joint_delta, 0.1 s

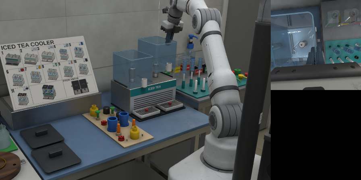R joints 36 38 52 7 76 -26, 644 -390 319, 26 -5 -96, -19 -98 0, 3. Torso joints 387. Camera -405 960 691, 64 -68 -35, -72 -69 2

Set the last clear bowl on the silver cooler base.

R501497541506464494497
